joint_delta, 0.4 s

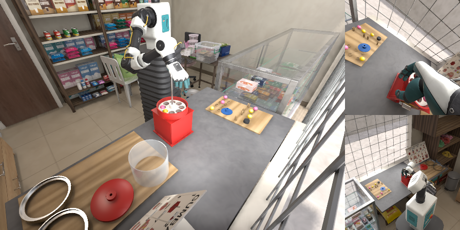R joints 20 47 106 41 -90 26, 484 -444 200, -7 8 -99, 96 -25 -9, 33, tips 14 23 125, 24 71 126, 6 71 126, -10 40 66, -21 39 59. Torso joints 432. Base. Camera 863 -1052 584, -46 64 -61, 82 57 -3

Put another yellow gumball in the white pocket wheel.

R544285432305520424500t500500500i500500500m500500500l500500500 B500500500
